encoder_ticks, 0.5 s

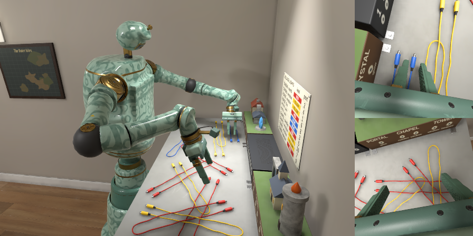R joints 54 74 -52 121 91 -92 73, 463 -361 173, 38 -1 -93, -2 -100 0, 110. L joints 64 38 -66 70 114 -86 -42, 555 218 52, 1 -43 -90, -100 -1 0, 23. Torso joints 338. Base. Camera 520 -1064 641, -20 91 -36, 98 20 -5
2663,2892,1460,3429,3079,1006,2877,110,2776,2484,1298,2842,3342,1070,1571,23,338,0,0,2048

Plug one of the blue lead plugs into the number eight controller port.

2663,2893,1460,3430,3078,1006,2877,110,2737,2454,1301,2797,3296,1125,1533,23,338,0,0,2048
